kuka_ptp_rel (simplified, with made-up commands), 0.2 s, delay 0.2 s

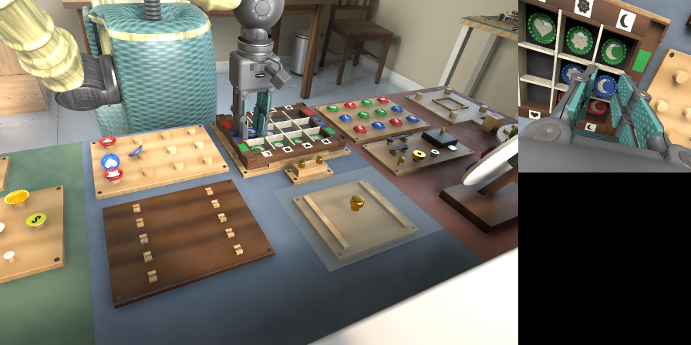R joints 145 17 66 114 -41 -71 76, 506 98 42, 0 0 -100, 0 -100 0, 30. Torso joints 205. Camera 1049 -156 381, -70 37 -61, 41 91 7

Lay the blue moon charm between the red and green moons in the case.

GRIP(57.3)
